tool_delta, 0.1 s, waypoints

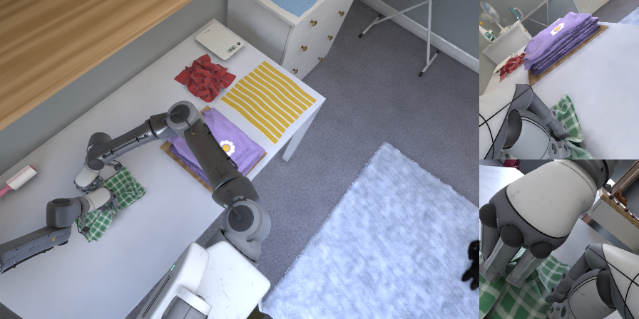R -467 1192 378, -2 100 -2, -66 -3 -75, 0, tips 17 39 135, 25 52 135, 9 54 135, -11 51 132. L -396 1192 312, 2 100 2, -65 3 -76, 0, tips 17 -41 135, 25 -55 136, 8 -56 137, -12 -53 132. Base. Camera 1250, 8 91 40, 100 -9 0

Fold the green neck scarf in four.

R500500497500500500500t506542478i493477487m497489493r500501500 L500500497500500500500t506456476i495525487m498517491r500501499 B501500500
